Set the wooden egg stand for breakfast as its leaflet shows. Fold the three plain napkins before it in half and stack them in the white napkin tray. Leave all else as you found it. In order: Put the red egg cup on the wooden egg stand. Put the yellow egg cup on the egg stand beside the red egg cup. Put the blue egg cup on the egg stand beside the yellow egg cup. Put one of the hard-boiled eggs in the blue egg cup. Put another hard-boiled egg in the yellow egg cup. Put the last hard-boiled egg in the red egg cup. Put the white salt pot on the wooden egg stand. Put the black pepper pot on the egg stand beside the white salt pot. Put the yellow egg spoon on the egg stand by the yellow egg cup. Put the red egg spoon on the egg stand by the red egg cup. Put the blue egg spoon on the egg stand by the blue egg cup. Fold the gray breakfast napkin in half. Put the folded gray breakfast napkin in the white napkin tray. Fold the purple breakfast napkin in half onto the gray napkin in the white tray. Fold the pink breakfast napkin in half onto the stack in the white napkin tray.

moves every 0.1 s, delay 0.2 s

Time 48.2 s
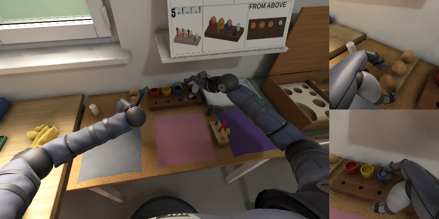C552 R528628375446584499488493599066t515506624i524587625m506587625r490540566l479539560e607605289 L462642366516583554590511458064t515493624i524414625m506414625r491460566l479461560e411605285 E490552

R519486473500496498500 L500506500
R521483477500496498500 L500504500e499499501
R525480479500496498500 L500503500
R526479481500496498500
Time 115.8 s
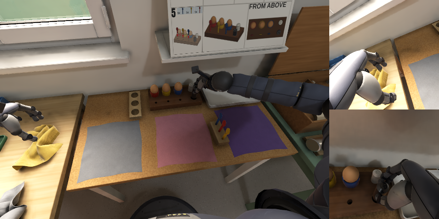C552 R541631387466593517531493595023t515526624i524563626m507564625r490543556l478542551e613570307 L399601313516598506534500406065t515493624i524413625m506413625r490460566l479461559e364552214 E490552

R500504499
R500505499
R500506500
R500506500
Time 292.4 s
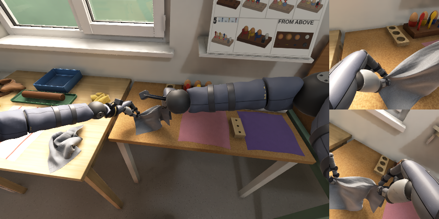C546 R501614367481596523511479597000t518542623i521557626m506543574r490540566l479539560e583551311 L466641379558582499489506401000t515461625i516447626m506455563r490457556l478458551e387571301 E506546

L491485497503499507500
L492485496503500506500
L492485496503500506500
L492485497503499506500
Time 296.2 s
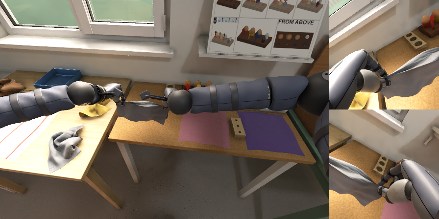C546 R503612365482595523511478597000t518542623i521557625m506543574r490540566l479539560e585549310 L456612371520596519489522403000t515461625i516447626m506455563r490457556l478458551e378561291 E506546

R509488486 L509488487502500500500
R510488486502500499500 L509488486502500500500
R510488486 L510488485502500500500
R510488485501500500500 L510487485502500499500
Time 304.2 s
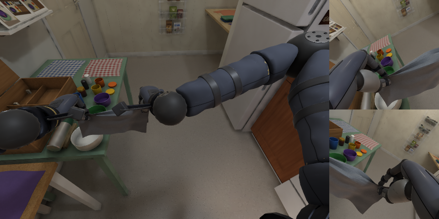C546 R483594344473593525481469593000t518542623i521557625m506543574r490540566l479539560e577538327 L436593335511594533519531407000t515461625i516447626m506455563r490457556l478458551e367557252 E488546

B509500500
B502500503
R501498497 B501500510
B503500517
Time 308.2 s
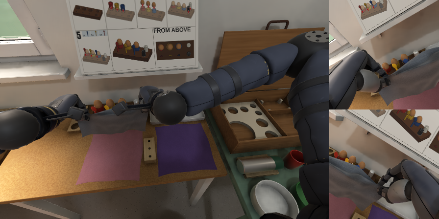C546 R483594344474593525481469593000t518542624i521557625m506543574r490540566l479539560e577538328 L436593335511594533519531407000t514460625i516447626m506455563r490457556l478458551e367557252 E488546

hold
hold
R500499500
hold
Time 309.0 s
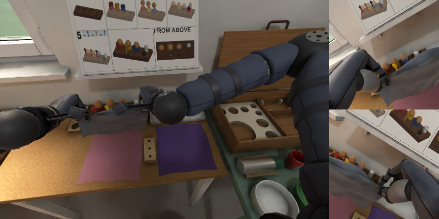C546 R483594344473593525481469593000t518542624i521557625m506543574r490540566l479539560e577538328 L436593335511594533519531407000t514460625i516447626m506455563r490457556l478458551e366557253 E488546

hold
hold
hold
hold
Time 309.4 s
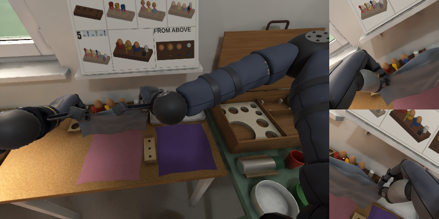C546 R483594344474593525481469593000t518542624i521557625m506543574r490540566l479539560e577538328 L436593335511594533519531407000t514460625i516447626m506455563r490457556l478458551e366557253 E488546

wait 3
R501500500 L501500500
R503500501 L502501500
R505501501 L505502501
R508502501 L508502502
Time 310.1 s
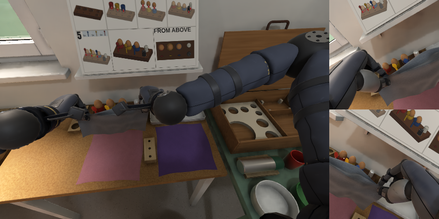C546 R483594344474593525481469593000t518542624i521557625m506543574r490540566l479539560e578538328 L436593335511594533519531407000t514460625i516447626m506455563r490457556l478458551e367557253 E488546

R513504502499500500500 L513503504499500500500
R517505504 L517505505
R521506506499501500500 L521507505499500500500
R524507506498500500500 L524508506
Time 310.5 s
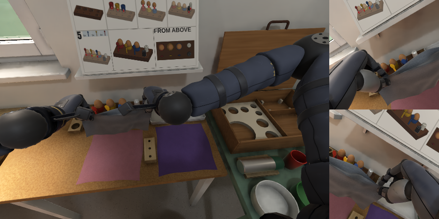C546 R488595345474593525481470593000t518542624i521557625m506543574r490540566l479539560e584539326 L441595336511594533519530407000t514460625i516447626m506455563r490457556l478458551e369559260 E488546

R526507506498500499500 L526508507499501500500
R527507506 L526509507498501500500e517504528
R526507506499501500500 L526509506e517503527
R526508506 L526508506499500499500e519503526
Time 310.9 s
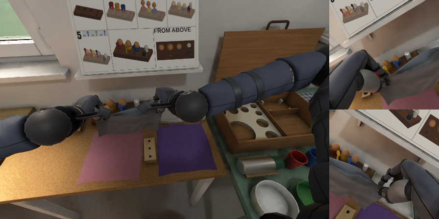C546 R498598348474594523481472594000t518542624i521557625m506543574r490540566l479539560e595542321 L451598339511594531518528406000t514460625i516447626m506455563r490457556l478458551e376561272 E488546

R526508506499500500500 L526508507499500499500
R527507506498500500500 L526508507499501500500
R527507506 L527509507499500500500
R527507506499501499500e522503481 L527509506498500500500
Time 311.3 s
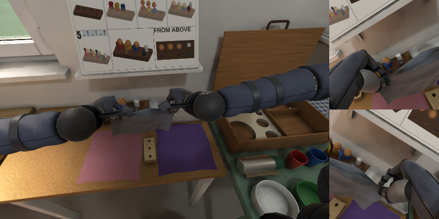C546 R510602350474594521482474595000t518542624i521557625m506543574r490540566l479539560e607545313 L463602342512595529518526405000t514460625i516447626m506455563r490457556l478458551e385563283 E488546

R526508506498501499500e521502481 L526509506
R525508506e520504480 L524509507499501499500
R524508506499500500500 L524509507499501499500
R524507508499500500500 L524509508499500500500
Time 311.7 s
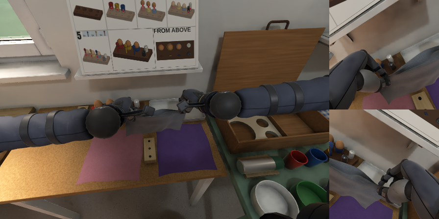C546 R522605353475595519482476596000t518542624i521557625m506543574r490540566l479539560e617547304 L475606345512596527518524405000t514460625i516447626m506455563r490457556l478458551e395566292 E488546

R523508508498500500500 L522509508499500500500e522502514
R521509508 L520509509499500500500
R519508509499501499500 L519509509499500499500
R517508509499501499500 L517510509
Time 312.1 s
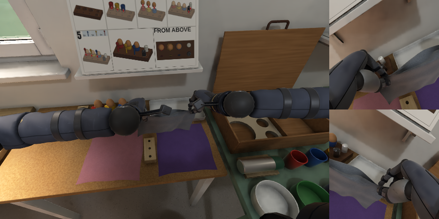C546 R532609356475595517482478596000t518542624i521557625m506543574r490540566l479539560e623549297 L485610348513596525518522404000t514460625i516447626m506455563r490457556l478458551e404568298 E488546

R517508509499500500500 L516510509499501500500
R517509509498500500500 L517510509498501500500
R517509509 L517509509
R516508509499501500500 L516509509499500499500
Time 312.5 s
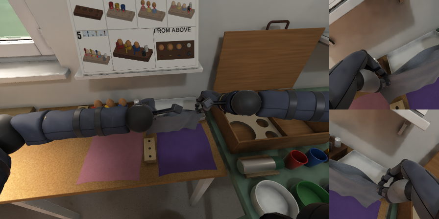C546 R540613360476596515483480596000t518542624i521557625m506543574r490540566l479539560e626551292 L493615352513597522517520403000t514460625i516447626m506455563r490457556l478458551e412571301 E488546

R514507507 L513509508e514502505
R511505506499500499500 L511507507499500500500
R508504505 L508504505
R505502503 L506503503
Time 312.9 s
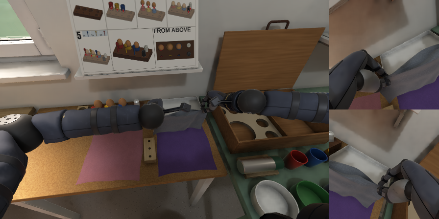C546 R547616363476596514483482597000t518542624i521557625m506543574r490540566l479539560e627552290 L499619356514597521517518403000t514460625i516447626m506455563r490457556l478458551e418573303 E488546

R503502501 L503502502
R502501501
L500500500
hold
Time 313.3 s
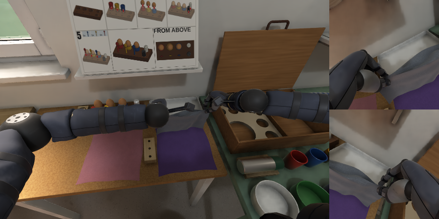C546 R549618365477596513483483597000t518542624i521557625m506543574r490540566l479539560e628552290 L502620358514597520517518403000t514460625i516447626m506455563r490457556l478458551e420573304 E488546

hold
hold
hold
hold
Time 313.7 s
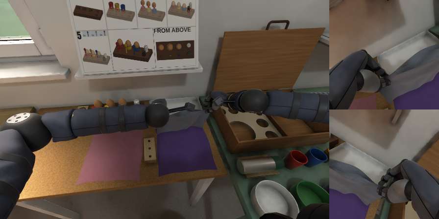C546 R549618365477596513483482597000t518542624i521557625m506543574r490540566l479539560e628552290 L502620358514597520517518403000t514460625i516447626m506455563r490457556l478458551e420574304 E488546

hold
hold
hold
hold
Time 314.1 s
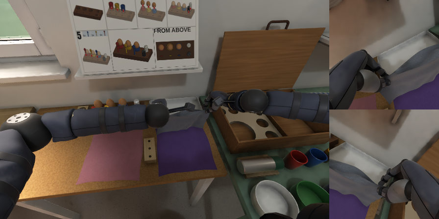C546 R549618365477596513483482597000t518542624i521557625m506543574r490540566l479539560e628552290 L502620358514597520517518403000t514460625i516447626m506455563r490457556l478458551e420574304 E488546

hold
hold
hold
hold
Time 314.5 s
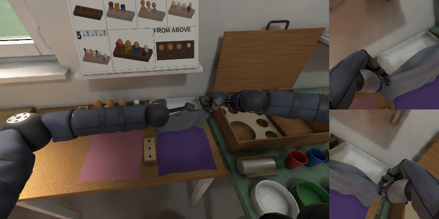C546 R549618365477596513483482597000t518542624i521557625m506543574r490540566l479539560e628552290 L502620358514597520517518403000t514460625i516447626m506455563r490457556l478458551e420574304 E488546

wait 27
L500500500
R500500501 L500501501500500499500
R499502503500500499500 L499502503
R498503504500501498500 L498503505501501498500
R498504506501501497500 L498504507501501497500
R498506508502501495500 L497506509501501496500
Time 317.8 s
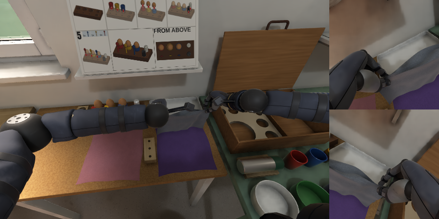C546 R549618366478597513483483597000t518542624i521557625m506543574r490540566l479539560e627552291 L502621359515597520517518403000t514460625i516447626m506455563r490457556l478458551e420574304 E488546

R498508510502502495500 L497507511502501495500
R498508512502502495500 L497509512502502495500
R497509512502502494500 L497509513502502495500
R497509513503502494500 L497509514503501495500
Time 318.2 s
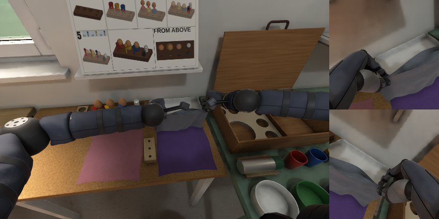C546 R548621370485597516484481597000t518542624i521557625m506543574r490540566l479539560e623552297 L501624363522595522516519403000t514460625i516447626m506455563r490457556l478458551e417577302 E488546

R497508514503501495500 L497508515503501495500e496504497
R498508515502501496500 L497507515502501496500
R498507515502501498500 L497507516502501498500
R497506515502501499500 L497507516502501499500
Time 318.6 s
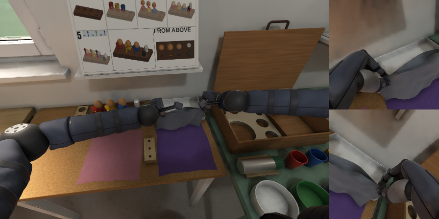C546 R547625376493598520485479597000t518542624i521557625m506543574r490540566l479539560e618553304 L500628370529593525515521403000t514460625i516447626m506455563r490457556l478458551e416580301 E488546

R497505515502501499500 L498505516502501499500
R498506515502501500500 L498505515502500500500
R498506514502500500500 L497505515502500500500
R498506514502500500500 L497505515502500500500
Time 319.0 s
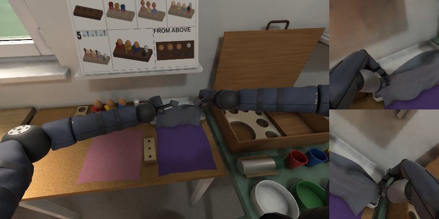C546 R546628383495597523486477596000t518542624i521557625m506543574r490540566l479539560e614554308 L499631377531591527514523404000t514460625i516447626m506455563r490457556l478458551e418582301 E488546

R498506514 L498505514502500500500
R498506514502500501500 L498505514e507499503
R498506514 L497505513501500500500
R498506513502500500500 L497504513502500500500
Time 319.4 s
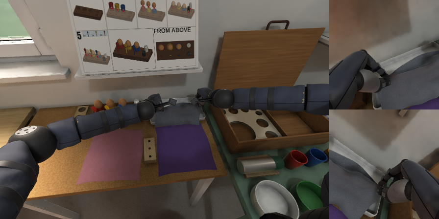C546 R545631389495597525486475596000t518542624i521557625m506543574r490540566l479539560e611556311 L498633384530591529514526404000t514460625i516447626m506455563r490457556l478458551e421582301 E488546

R498506512 L498505512
R498507511501500500500 L498505511502500500500
R499507512 L498506511
R498506511502500500500 L498506511
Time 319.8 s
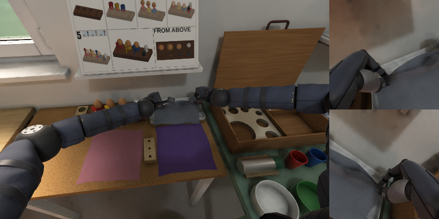C546 R544634395494596527486473595000t518542624i521557625m506543574r490540566l479539560e607558314 L497635389530590530514527405000t514460625i516447626m506455563r490457556l478458551e424583302 E488546

R498507511 L498506511501500501500
R499507511 L498506511502500501500
R499507511501500500500 L498506511
R499507510 L498505511501499500500
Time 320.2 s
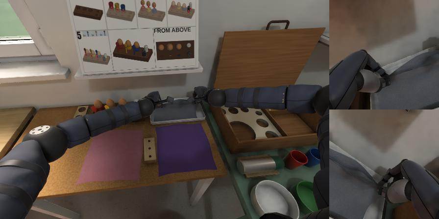C546 R544637401494596528486471595000t518542624i521557625m506543574r490540566l479539560e604561317 L496638394530590532513529405000t514460625i516447626m506455563r490457556l478458551e428584302 E488546

R498507510501500501500 L498505510
R498507509502500501500 L498506509501500500500
R499507508 L498506509e508500501
R499506509 L499506508501500500500e509500501
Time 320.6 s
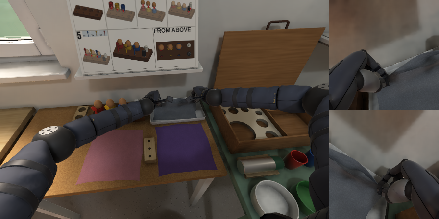C546 R543640405493595530486470594000t518542624i521557625m506543574r490540566l479539560e601564318 L496641399529590533514530406000t514460625i516447626m506455563r490457556l478458551e432586303 E488546

R499507509 L498506508e510501501
R498507508 L498507508501500500500e510502501
R499507508 L499506509
R499507508501501500500 L499506508
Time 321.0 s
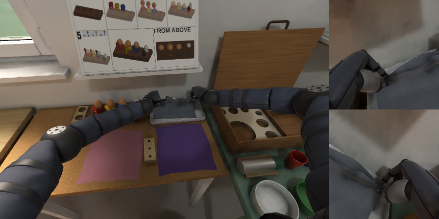C546 R542643409493595530486469594000t518542624i521557625m506543574r490540566l479539560e597566320 L495644403529589534514531406000t514460625i516447626m506455563r490457556l478458551e436586303 E488546

R499507508 L499505507
R499506507 L498505507
R499505506 L498504507501500500500
R499505505 L498504506
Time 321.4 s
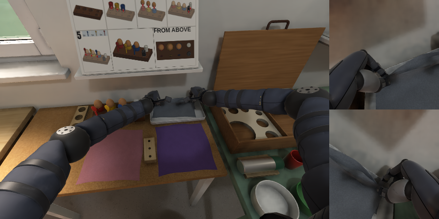C546 R542646413493595531487468594000t518542624i521557625m506543574r490540566l479539560e594569322 L495646407530589534514532406000t514460625i516447626m506455563r490457556l478458551e442586304 E488546

R499503504501500500500 L500503504
R499502503 L500502502
R500501502 L500501501
L499501501
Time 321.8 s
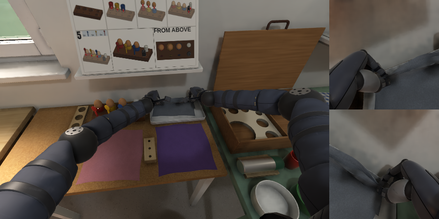C546 R541648415494595532487468594000t518542624i521557625m506543574r490540566l479539560e592571322 L494648409530589535514532406000t514460625i516447626m506455563r490457556l478458551e445587303 E488546

R500500500
hold
hold
Rt496490501i497499499
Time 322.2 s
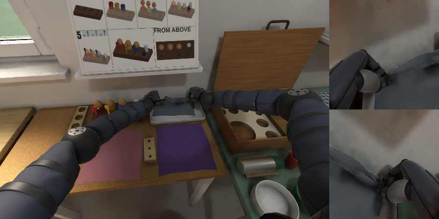C546 R541649415493595532487467594000t518542624i521557625m506543574r490540566l479539560e591571323 L494648409529589535514532406000t514460625i516447626m506455563r490457556l478458551e446587303 E488546

Rt496486501i494507500
Rt496486501i494509501
Rt499495500i496506501
Rt500501500i499501500
hold
